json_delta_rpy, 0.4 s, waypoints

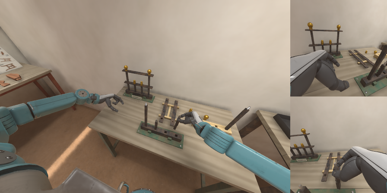R 516 -40 194, 21 70 -68, 96 -29 0, 2, tips 15 33 124, 16 56 126, 7 45 63. L 486 344 177, 0 -71 -71, -100 0 0, 36, tips 15 -11 124, 15 -82 125, 6 -43 75. Base. Head 21 42. Camera 138 30 656, 70 26 -67, 35 -94 0

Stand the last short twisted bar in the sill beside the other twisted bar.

{"right": {"position": {"x": -26.4, "y": 49.1, "z": -12.1}, "rotation": {"roll": 0.2, "pitch": -0.1, "yaw": 16.9}, "grip": 0.00, "thumb": {"thumb_x": 3.0, "thumb_y": 17.0, "thumb_z": -6.0}, "index": {"index_x": 3.1, "index_y": -18.2, "index_z": -7.4}, "middle": {"middle_x": 0.0, "middle_y": 0.1, "middle_z": 0.0}}, "left": {"position": {"x": -0.4, "y": 0.1, "z": 0.4}, "grip": 0.37, "thumb": {"thumb_x": 0.1, "thumb_y": -0.2, "thumb_z": 0.0}, "index": {"index_x": 0.0, "index_y": -0.4, "index_z": 0.0}, "middle": {"middle_x": 0.0, "middle_y": 0.0, "middle_z": 0.1}}}
